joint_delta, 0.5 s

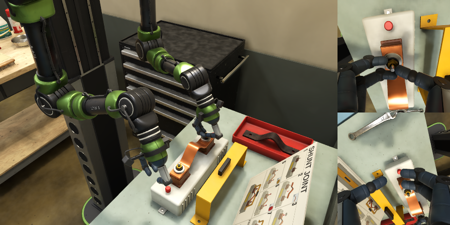R joints -5 -13 126 -17 -76 -156, 428 -220 1058, 0 0 -100, -94 34 0, 23, tips 0 -21 130, 12 20 131, -12 20 131. L joints -25 -11 112 -9 -61 -166, 429 75 986, 1 0 -100, 98 -22 1, 3, tips 0 11 123, 12 -19 131, -12 0 124. Torso joints 816. Base. Camera 754 -584 1683, -47 63 -62, 81 58 -2

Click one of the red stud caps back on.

R499499499500502501501t500499500i500501500m500500500 L502499500502500496524t500510506i500498499m500475507 B500500500
